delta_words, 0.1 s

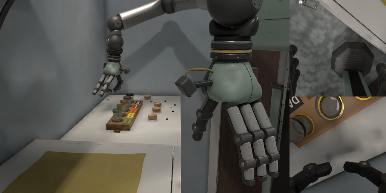R -158 276 1189, -10 99 3, -55 -3 -83, 17, tips 0 -18 129, 23 102 129, 0 16 131, -23 99 133. L 129 190 391, 0 100 0, -41 0 91, 126, tips 0 76 145, 23 -74 147, 0 -74 147, -23 -74 147. Base. Camera 360, 0 25 97, 100 2 0

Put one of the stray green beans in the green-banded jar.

R left 16 down 6 away 54 tipaway 1 ccw 9 tipleft 2t500500500i500500500m500500500r500504496 L right 0 tipaway 0 B500500500
